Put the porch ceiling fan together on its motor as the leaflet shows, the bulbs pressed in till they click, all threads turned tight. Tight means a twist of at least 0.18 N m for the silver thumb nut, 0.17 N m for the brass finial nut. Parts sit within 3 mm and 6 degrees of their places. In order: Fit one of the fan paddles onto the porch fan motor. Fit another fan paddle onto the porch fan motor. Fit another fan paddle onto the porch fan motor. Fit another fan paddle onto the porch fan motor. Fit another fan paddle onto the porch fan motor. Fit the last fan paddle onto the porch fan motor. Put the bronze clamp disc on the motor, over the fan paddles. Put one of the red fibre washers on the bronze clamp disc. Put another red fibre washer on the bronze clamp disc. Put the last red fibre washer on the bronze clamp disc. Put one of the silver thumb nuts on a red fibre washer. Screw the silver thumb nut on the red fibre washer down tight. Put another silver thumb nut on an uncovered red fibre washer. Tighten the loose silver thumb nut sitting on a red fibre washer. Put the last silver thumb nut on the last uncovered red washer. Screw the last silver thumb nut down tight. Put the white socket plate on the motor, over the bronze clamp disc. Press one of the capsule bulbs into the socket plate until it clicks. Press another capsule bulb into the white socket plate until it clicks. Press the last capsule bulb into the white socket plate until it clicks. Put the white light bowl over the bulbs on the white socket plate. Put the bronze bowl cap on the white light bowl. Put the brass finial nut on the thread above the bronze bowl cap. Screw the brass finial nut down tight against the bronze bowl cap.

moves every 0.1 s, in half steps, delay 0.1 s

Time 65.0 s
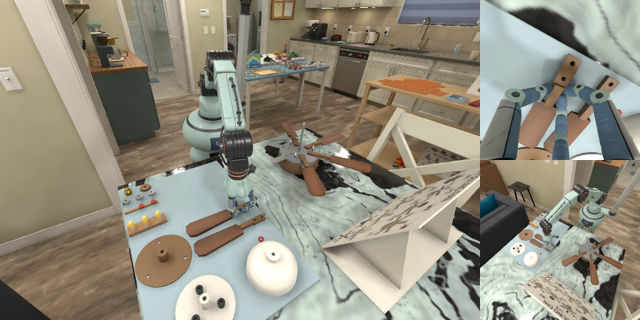C535 R498643374500600500546500411011t500479646i511507644m497506645e483545452

Rm528479471
hold
Ri474484478
hold
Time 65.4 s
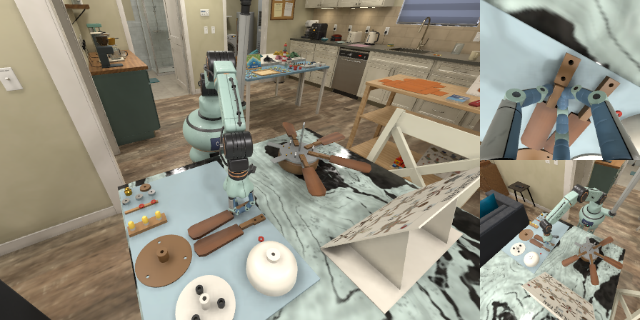C535 R498643374500600500546500411008t500480646i509506643m499506644e483545452

hold
R500490500
R500476500
R503448503
R504422509500504500500
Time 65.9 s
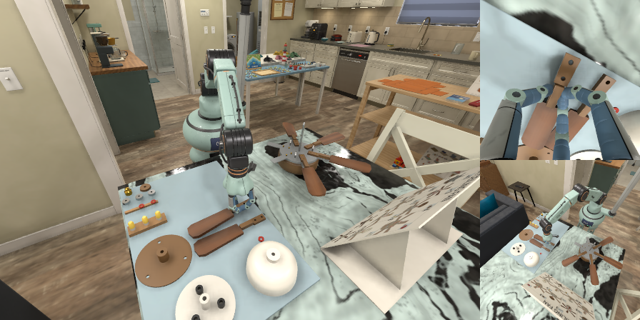C535 R498639374500600500546500411008t500480646i509506643m499506644e483544453

R512408524500510500500m526478472
R521406542500516500500
R534428568502526500500
R546450590502536500500
